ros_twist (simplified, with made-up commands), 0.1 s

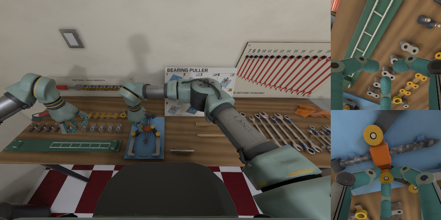R 477 141 50, 0 0 -100, -71 70 0, 18, tips 0 -17 146, 16 9 146, -14 9 146. L 440 438 100, 0 0 -100, 49 87 0, 24, tips 0 20 133, 17 -10 133, -17 -10 133. Base. Head 0 46. Camera 121 4 559, 69 0 -73, 0 -100 0

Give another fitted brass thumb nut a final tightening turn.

right_twist: {linear: {x: 0.000, y: 0.000, z: 0.000}, angular: {x: -0.02, y: 0.00, z: -0.44}}
right_gripper: {position: 0.003}
right_thumb: {thumb_x: 0.000, thumb_y: 0.000, thumb_z: 0.000}
right_index: {index_x: 0.000, index_y: 0.000, index_z: 0.000}
right_middle: {middle_x: 0.000, middle_y: 0.000, middle_z: 0.000}
left_twist: {linear: {x: 0.000, y: 0.000, z: 0.000}, angular: {x: 0.00, y: 0.00, z: 0.00}}
left_gripper: {position: 0.024}
left_thumb: {thumb_x: 0.000, thumb_y: 0.000, thumb_z: 0.000}
left_index: {index_x: 0.000, index_y: 0.000, index_z: 0.000}
left_middle: {middle_x: 0.000, middle_y: 0.000, middle_z: 0.000}
cmd_vel: {linear: {x: 0.000, y: 0.000}, angular: {z: 0.00}}
head: {pan: 0.00, tilt: 0.00}
